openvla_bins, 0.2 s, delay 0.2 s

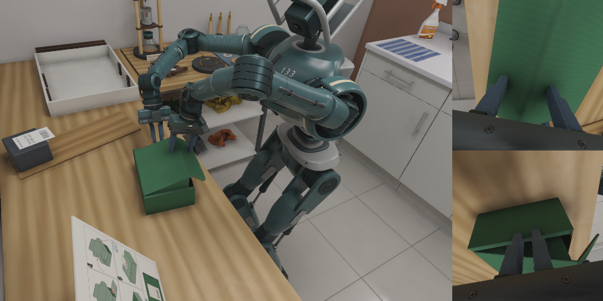R -240 -31 1122, 9 96 26, 93 -18 33, 14. L -153 -7 1058, -29 79 54, -88 1 -48, 57. Base. Camera 1614, 7 -77 -64

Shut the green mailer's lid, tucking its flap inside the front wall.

128 128 128 128 128 128 32 131 137 137 131 131 124 139 128 128 128
